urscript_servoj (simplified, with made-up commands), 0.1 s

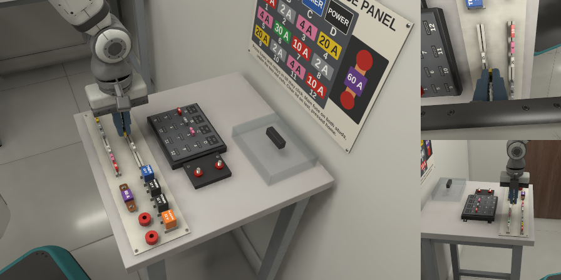R joints 14 23 131 0 25 95, 433 -92 62, 0 0 -100, -95 33 0, 4. Torso joints 485. Camera 153 -598 626, 51 46 -73, 70 -71 5
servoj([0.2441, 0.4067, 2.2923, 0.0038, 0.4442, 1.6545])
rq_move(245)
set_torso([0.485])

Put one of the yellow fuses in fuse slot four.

servoj([0.3124, 0.4823, 2.1436, -0.0029, 0.5158, 1.5927])
rq_move(254)
